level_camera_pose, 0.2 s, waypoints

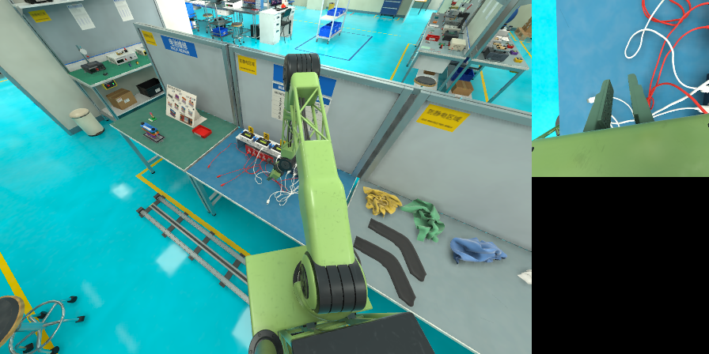R 17 957 741, -47 87 16, 31 0 95, 26. Base. Head -10 52. Camera 1088, 0 79 62, 100 0 0
R504739435453587516531500595026 B500500500 E500500

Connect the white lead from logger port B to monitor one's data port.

R499741430450586503505499600026
